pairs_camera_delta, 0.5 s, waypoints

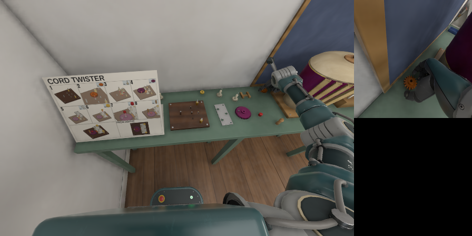R 530 -180 768, -13 24 96, 92 -32 21, 35, tips 15 13 125, 15 81 125, 6 44 74, -10 40 66, -21 39 59. Base. Camera 1361, 0 -53 -85

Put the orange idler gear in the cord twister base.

position x=+2 y=+5 z=+8 rotation rx=+0.0 ry=+0.0 rz=+0.0 grip=-6 thumb thumb_x=+0 thumb_y=+5 thumb_z=+0 index index_x=+0 index_y=-5 index_z=+0 middle middle_x=+0 middle_y=+0 middle_z=+0 ring ring_x=+0 ring_y=+0 ring_z=+1 little little_x=+0 little_y=+0 little_z=+0 | base forward=+0 left=+0 turn_left=+0.0
